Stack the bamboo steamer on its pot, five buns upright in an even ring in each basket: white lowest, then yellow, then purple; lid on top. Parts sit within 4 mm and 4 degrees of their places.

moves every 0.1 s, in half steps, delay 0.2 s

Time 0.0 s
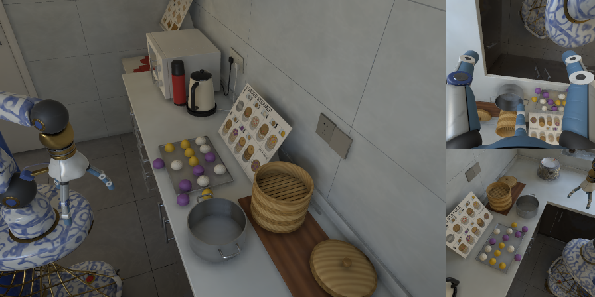C539 R407662393500600500500500600142t500418647i571541647m429541647e330606417

hold
Rt500498499i502501499m498501499
Rt500490495i509505495m491505495
Rt500481488i517510489m483510489
Rt500477483i521512484m479512484
Rt500482485i517510486m483510486
Rt500491492
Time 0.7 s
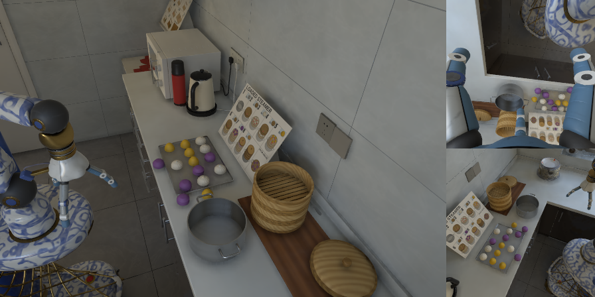C539 R407662393500600500500500600142t500404638i583548640m417548640e330606417

Ri504502496m496502496
hold
hold
R500496500
R500484500e500484500
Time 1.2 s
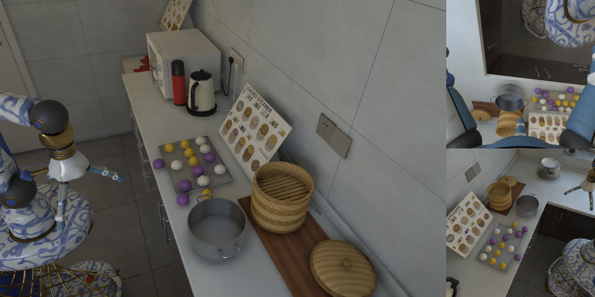C539 R407662393500600500500500600142t500390627i595555629m405555629e330606417

R500468500e500466500
R500456500e500456500
R500446500e500456500
R500448500e501456501
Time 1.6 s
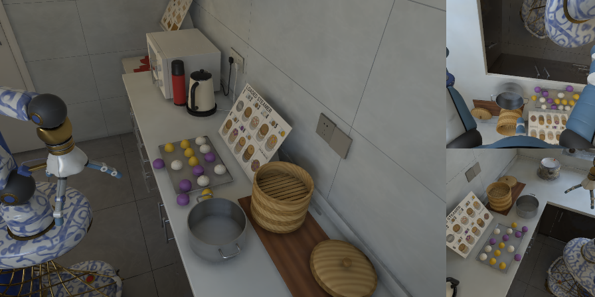C539 R407659393500600500500500600142t500390627i595555629m405555629e330603417

R500452500e501456501
R500456500e500456500
R500458500e501458499
R500458500e500458500
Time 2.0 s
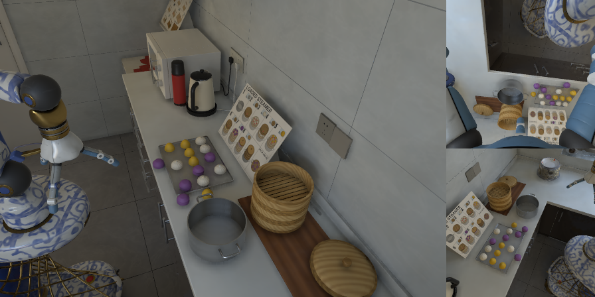C539 R407647393500600500500500600142t500390627i595555629m405555629e330594418

R500458500e500458500
R500460500e500458500
R500466500e500458500
R500478500e499466499
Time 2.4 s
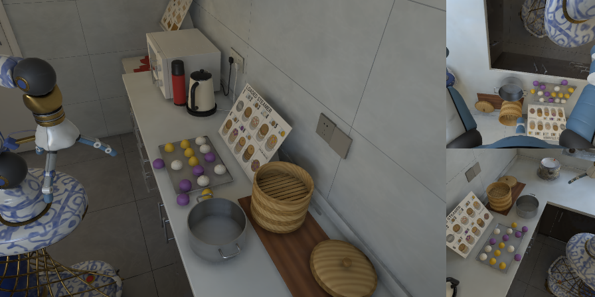C539 R407638393500600500500500600142t500390627i595555629m405555629e330585418

hold
hold
R500500500
hold
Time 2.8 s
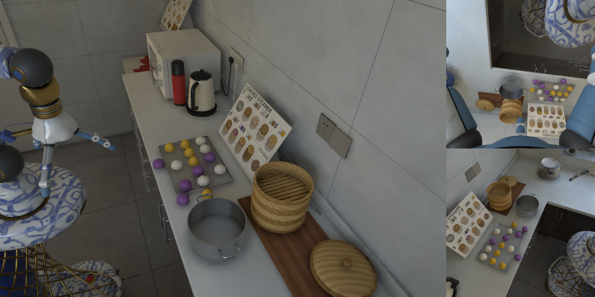C539 R407634393500600500500500600142t500390627i595555629m405555629e330578417

hold
B501500501
B505498504
B512495509
B519492514
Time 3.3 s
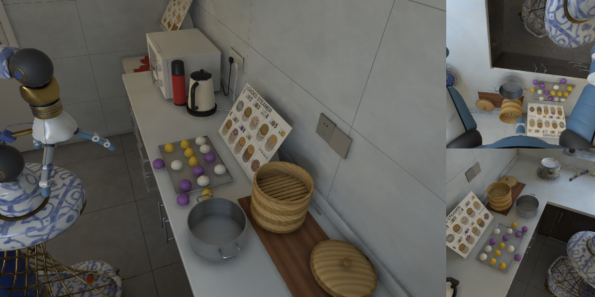C539 R408634393500600500500500600142t500390627i595555629m405555629e330578417

B526490519
B531488523
B536487527
B541485531
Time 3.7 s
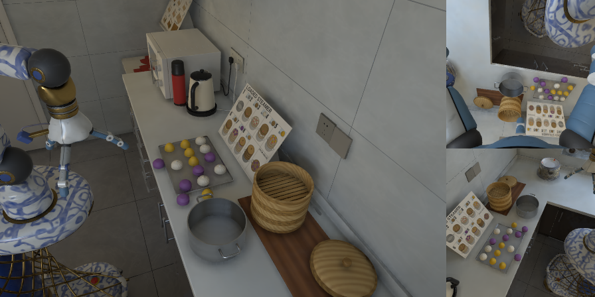C539 R418634393500600500496500600142t500390627i595555629m405555629e338578415

B546483534
B548482535
B549482536
B549482537
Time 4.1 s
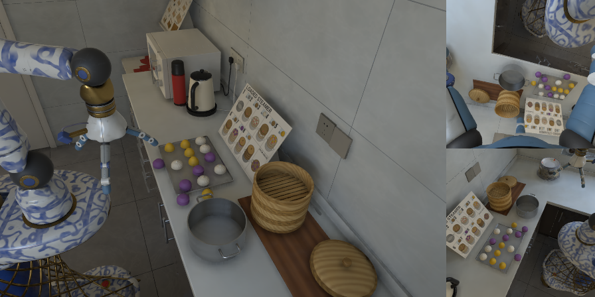C539 R439634396500600500486500599142t500390627i595555629m405555629e355578410

B550482537
B548482535
B546483534
B543484532
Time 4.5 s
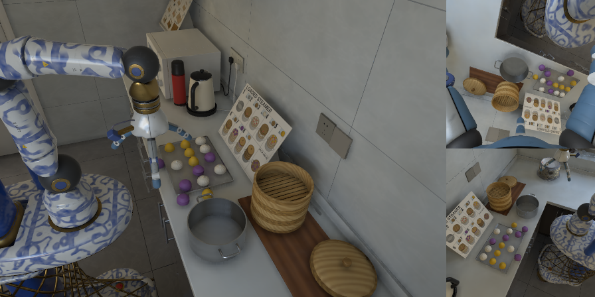C539 R462634401500600500476500597142t500390627i595555629m405555629e378578406

B539486529
B533488525
B529489521
B522491516
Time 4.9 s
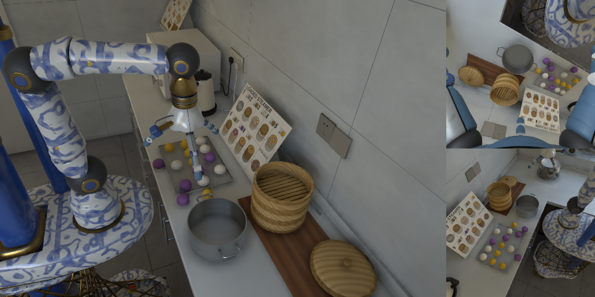C539 R479634406500600500468500595142t500390627i595555629m405555629e397578404

B515494511
B508497506
hold
hold
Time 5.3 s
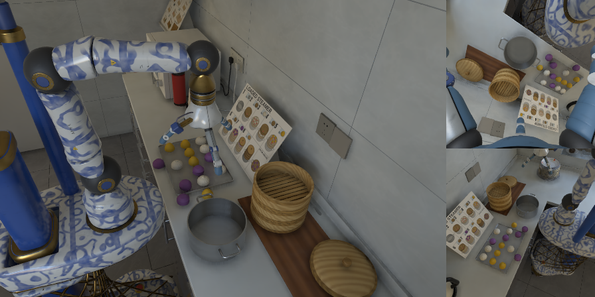C539 R490634411500600500463500593142t500390627i595555629m405555629e408578404

hold
hold
R518504510500508500500t500503502i497499502m503499502
R538512521500516500500t500509507i491495506m509495506
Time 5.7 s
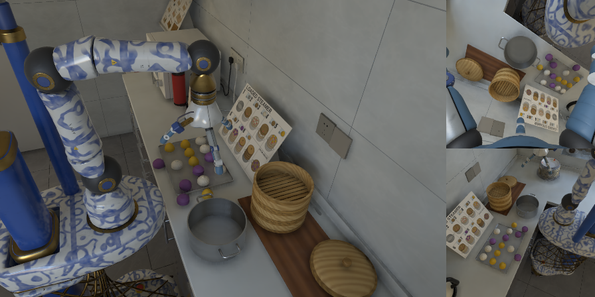C539 R490634411500600500463500593142t500390627i595555629m405555629e409578404

R558534532500520500500t500512509i489494508m511494508
R571554539500524500500t500511508i489494508m511494508
R575564541500526500500t500512509i490494508m510494508
R577566542501528499500t500510507i489494508m511494508
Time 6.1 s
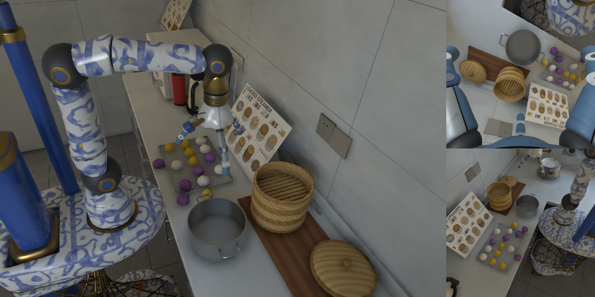C539 R499639416500600500474500597142t500400635i586550636m414550636e416577409

R577568542500528497500t500510506i490494507m510494507
R577566542500526497500t500501500i498498501m502498501
R578566543500526497500t500508503i488493505m512493505
R577566542500528497500t500500501i497499502m503499502
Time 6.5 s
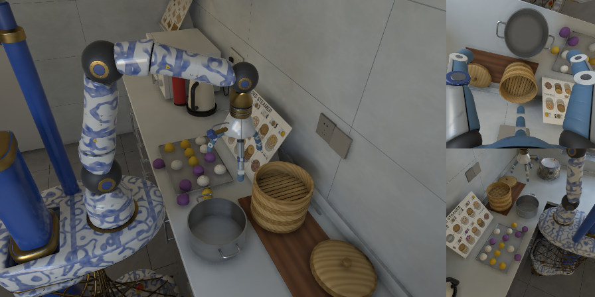C539 R515653425499600500494500600142t500413643i574543645m426543645e433579419

R578568543500528497500t500501501
R577566542503526497500t500502502
R578566543503526497500t500508503i489493504m511493504
R579568542500528497500t500503502i501500500m499500500
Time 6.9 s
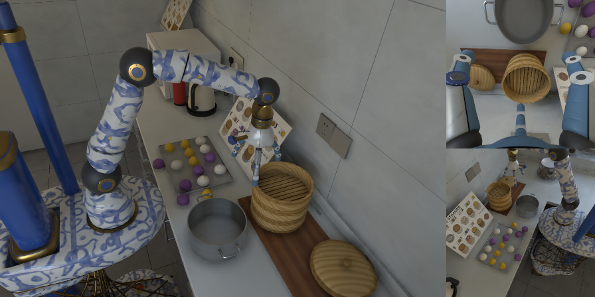C539 R529666433499600499511501599142t500415645i570541647m430541647e450586429

R577566542500528497500i503501499m497501499
R577566542500526497500
R577566542500526497500e569580532
R575564541501526499500e565588528
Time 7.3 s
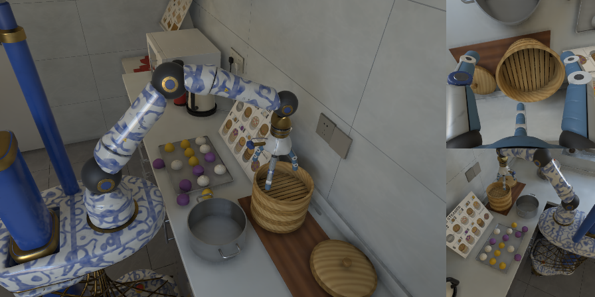C539 R545680442499600500531501595142t500419647i569540648m431540648e467599436

R562552534503522497500e552574515
R547540524501516496500
R526522514
R509506506501504499500
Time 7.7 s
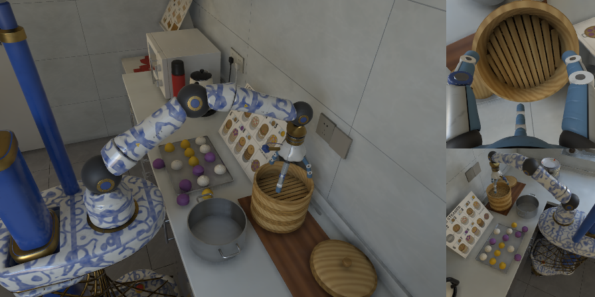C539 R560693450499600500547501588142t500418647i571541647m429541647e481616442

hold
hold
R500500500
hold
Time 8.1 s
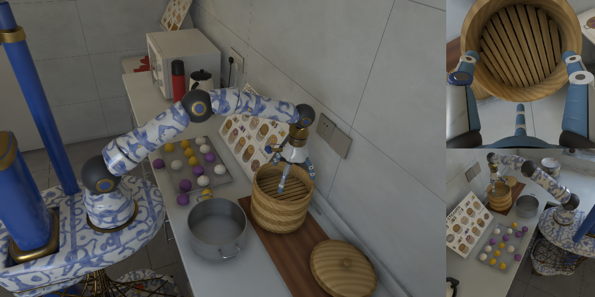C539 R563696452499600500551500586142t500418647i571541647m429541647e484621442

R494506500t500499499i501501499m499501499
R483520500
R479534502
R483544500t500499500
R492544500t500495497i504502497m496502497
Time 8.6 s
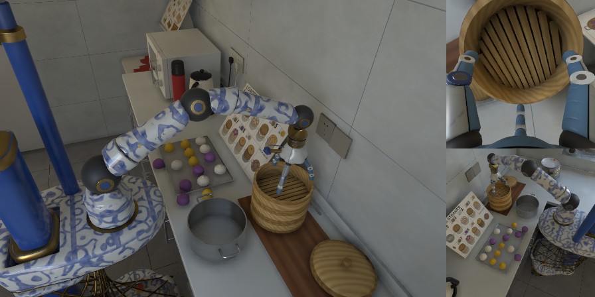C539 R562698452500600500551500586142t500418646i571541646m429541646e483619443

R497536500t500495497
R500522500499500499500i504502498m496502498
R499510499t500493495i507504495m493504495
Rt500490494i509505494m491505494
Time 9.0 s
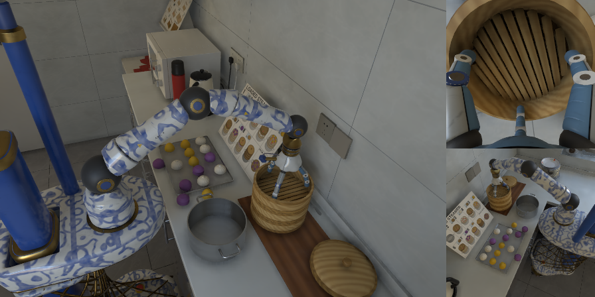C539 R560706452500600500551500586142t500414644i574543644m426543644e482620444

Rt500492495
Rt500495497m494503496
Rt500495497i504502497m494504495
Rt500494496i504503496m493505494
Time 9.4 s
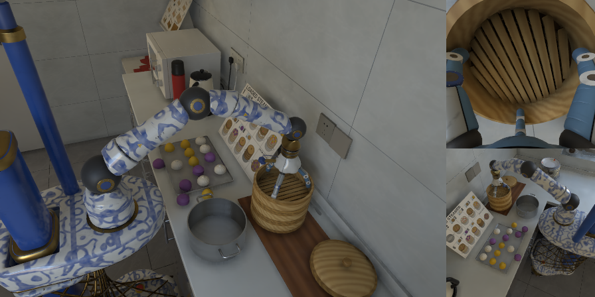C539 R560708452500600500551500586142t500407639i581546640m421545641e482620444

Ri505504496m492506494
Rt500493495i506504495m491506493
Rt500492495i507504495m490507493
Rt500491495i507505495m490508492
Ri508505494m489508491
Rt500490495i509505494m488509491
R500500500t500489493i509506493m487510490
Ri510506493
Rt500488492i511507492m486511488
Rt500487492m485512488
R499488499500502500500i512507491m484512487
R494468497500506500500t500486491i512508491m483513486
R483460492500516500500t500485490i513508490
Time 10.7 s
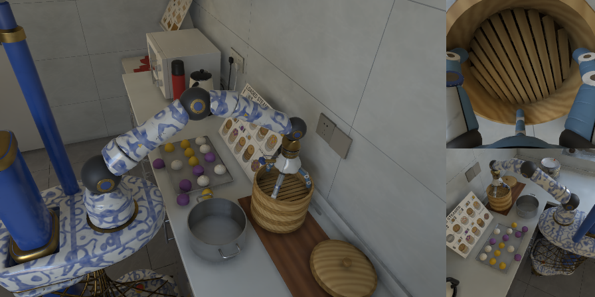C539 R560708452500600500551500586142t500407639i581546639m421545640e482620444

R465468485501528499500m482514484
R450482476500534500500i514509489m481514483
R445488473500538500500t500484490i515509489m480515483
R445492473500538500500i516509488m480515482
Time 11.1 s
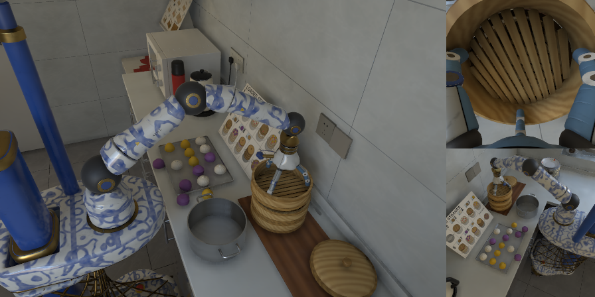C539 R556702450500600500561500579142t500407639i580546639m420545640e478614444

R445494473499538501500m479515481
R443494472500536503500i517510486m478516479e463470506
R445494473500536503500t500483489m477516478e462470504
R445494473499538501500i518510485m477516476
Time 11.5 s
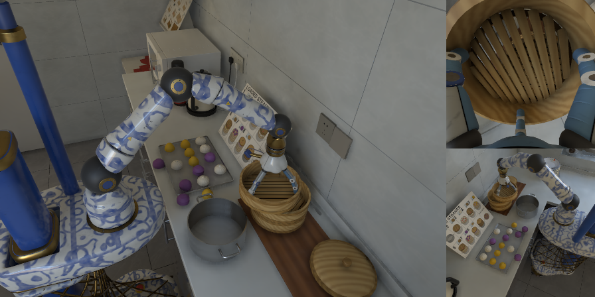C539 R544701444501600500580499560142t500407639i581547639m421546641e470604444

R446496472499538501500t500482488i519510485m476517474
R446496472499536501500i520510484m475517472
R445496473499536501500m475517470
R445496473499536501500t500481487i521510483m477516472
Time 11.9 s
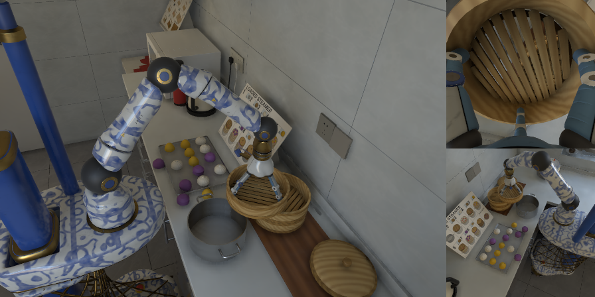C539 R533700439501600500594499535142t500408640i580548639m421546643e461598444

R445498473500536500500i521510482m479514474
R445500473501536501500t500480487i521510481m481513476
R445502473500538503500t500480486i522510480m483511477
R448506473499538501500t500480486i522511480m484511477
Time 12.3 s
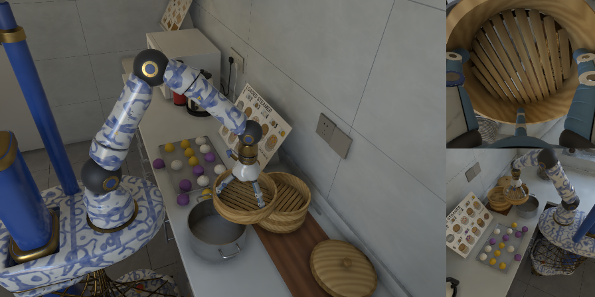C539 R521700433501600500600499509142t500408640i581548640m422546644e453592442

R446510475499536501500i522512480m483511477
R448516473499536501500i521513479m481511476e477490497
R452522475500536500500t500480486i522514476m481511476e484496501
R462532482500536500500i523515474m481511476
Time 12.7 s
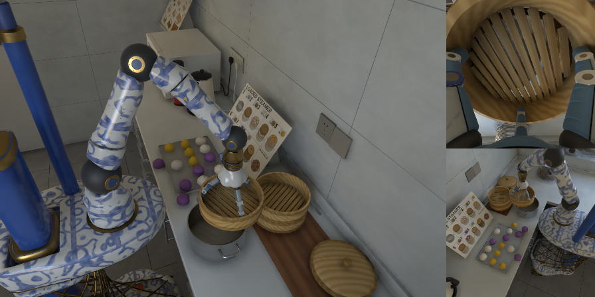C539 R511701428501600500599499484142t500407639i582546641m423546645e447588439

R472540486500536503500i522515473m480510476
R483534492500526503500i519514475m480510476
Rt500479486i517512477m480510476
Ri515511478m481510476
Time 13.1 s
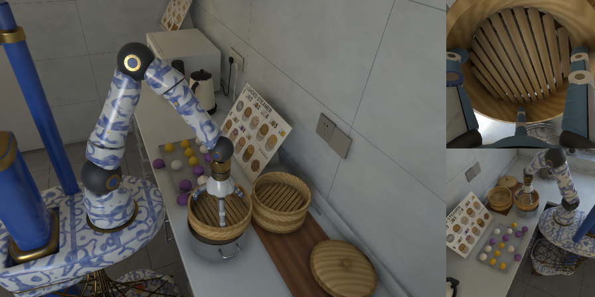C539 R501708423500600500589500455142t500407639i582545642m423546645e446588441

R500498500i513510479m481511476
Ri513510479m482512476
Rt500481486i513511479m482512476
Ri514511478m482513476
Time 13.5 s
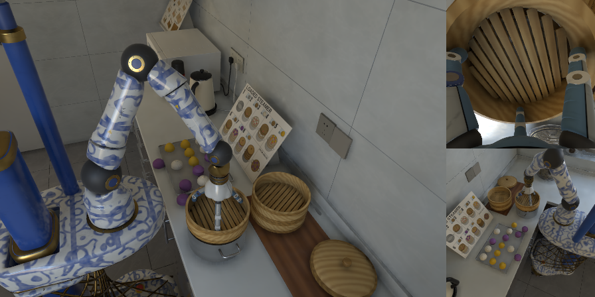C539 R500710422500600500587500451142t500406639i580545643m421544644e447589441

Rt500482486i514511478m482513476
Ri514511478m483513476
R501506499497500500500i514511478m483513476
R506516497494500500500i514511478m483513476
R506520497i513511478m483513476
R501518499i513511478m483513476
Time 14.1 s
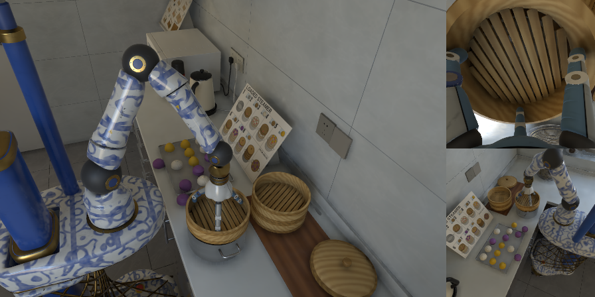C539 R501712422500600499587500451142t500406638i580545643m421544644e448589442

R504516499t500494498i497499499m503501498
R504512499500500503500t500504505i494496502m506499501
R503508500t500511508i493496502m507498502
Rt500511507i494496503m505497503
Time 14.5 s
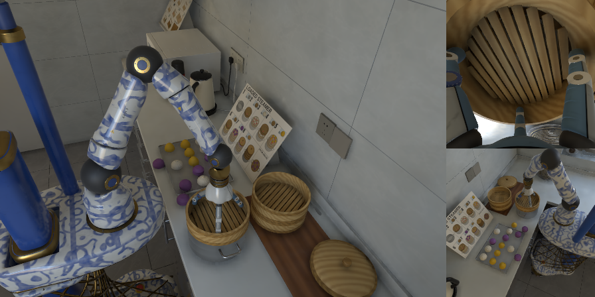C539 R501715422500600497587498451142t500402637i577545644m423544644e450591444

Rt500511504i482489507m519489507
Rt500502501i499499501m501499501
Rt500502502
Rt500502501i501500500m499500500
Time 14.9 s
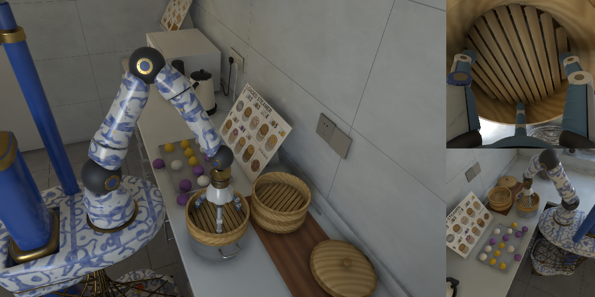C539 R501715422500600497587499451138t500417646i564537649m436537649e451592444

Rt500501500i504502498m497502498
Rt500501500
hold
R501500499
